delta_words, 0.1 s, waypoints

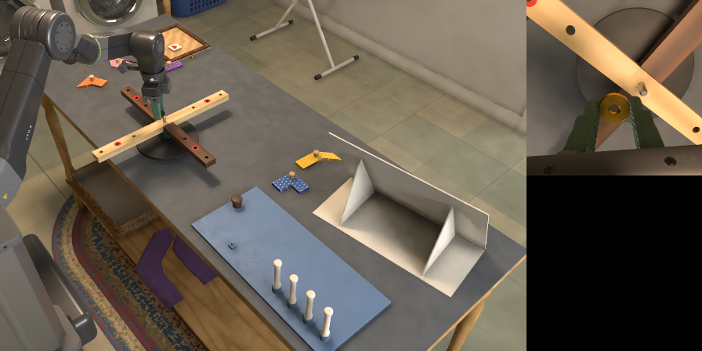R -309 987 1308, 0 100 0, 9 0 100, 30. Camera 1128, 0 69 72, 100 0 0

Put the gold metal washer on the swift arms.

R right 1 down 2 away 22 ccw 1 close 10
